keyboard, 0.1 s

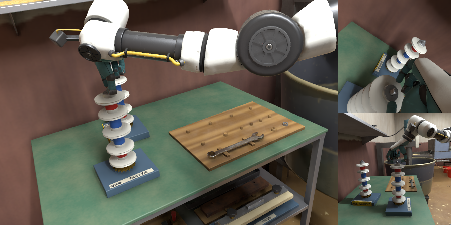R -182 270 676, 0 100 0, -36 0 93, 23, tips 16 20 106, 17 74 108, 7 43 74, -10 40 64, -22 39 59. Base. Camera 544, -5 46 89, 99 10 0

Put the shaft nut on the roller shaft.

> d5 r9 w1 x4 thumb 0 3 0 index 0 -2 -1 middle 0 0 -1 ring 0 0 -1
